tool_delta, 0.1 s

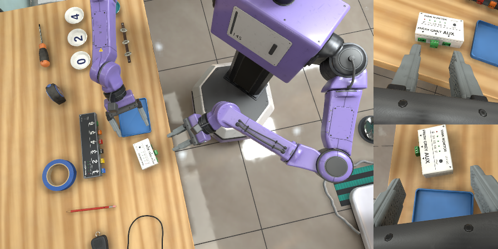R -188 897 204, 28 71 -64, -92 0 -39, 89. L -43 914 156, -80 50 -33, -38 1 92, 40. Camera 994, 0 97 23, 100 0 0

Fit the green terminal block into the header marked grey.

done
